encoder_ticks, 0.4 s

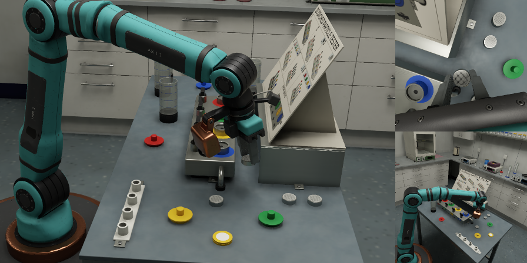R joints -5 7 94 13 72 118, 748 108 101, 12 23 -97, 89 -45 0, 34. Base. Camera 1331 -956 753, -51 74 -44, 81 58 2
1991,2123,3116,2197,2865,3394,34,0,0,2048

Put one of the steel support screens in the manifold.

1958,2047,3162,2208,2923,3276,25,0,0,2048
